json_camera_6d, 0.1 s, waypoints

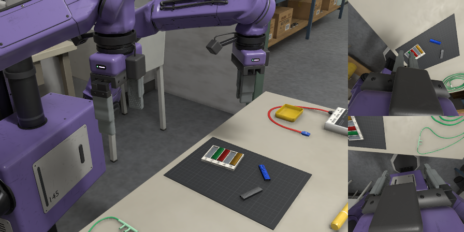R -95 -4 632, 1 88 48, -39 44 -81, 94. L 171 -50 838, 1 88 48, 14 48 -87, 16. Base. Camera 500, -1 -88 -48
{"right": {"position": [-0.095, -0.004, 0.632], "rotation": [0.921, 0.176, -0.348, -0.390, 0.442, -0.808], "gripper": 0.094}, "left": {"position": [0.171, -0.050, 0.838], "rotation": [0.990, -0.078, 0.121, 0.144, 0.476, -0.868], "gripper": 0.016}, "base": [0.000, 0.000, 0.000]}

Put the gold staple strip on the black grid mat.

{"right": {"position": [-0.095, -0.004, 0.632], "rotation": [0.921, 0.175, -0.348, -0.389, 0.443, -0.808], "gripper": 0.094}, "left": {"position": [0.159, 0.004, 0.820], "rotation": [0.886, -0.228, 0.404, 0.464, 0.418, -0.781], "gripper": 0.016}, "base": [0.001, 0.000, 0.000]}
